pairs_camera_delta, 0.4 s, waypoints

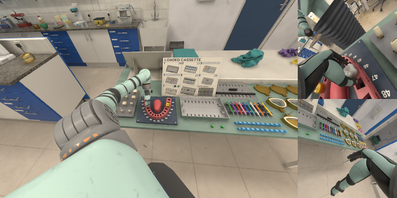R 483 246 265, 5 68 73, 78 -49 39, 81, tips 13 -10 103, 18 89 104, 3 90 105. L -12 35 776, 5 67 74, -16 -72 67, 26, tips 12 -13 105, 13 -66 105, 5 -36 58. Base. Head 52 45. Camera 1429, -5 -67 -74

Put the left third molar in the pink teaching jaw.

R: position x=+1 y=+1 z=+0 rotation rx=+0.1 ry=+0.0 rz=+0.0 | L: position x=-1 y=-12 z=-14 rotation rx=-0.4 ry=+0.0 rz=+0.0 grip=+1 thumb thumb_x=+0 thumb_y=+0 thumb_z=+0 index index_x=+0 index_y=+0 index_z=+0 middle middle_x=+0 middle_y=+0 middle_z=+3 | base forward=+0 left=+0 turn_left=+0.0 | head pan=-0.1 tilt=+0.0
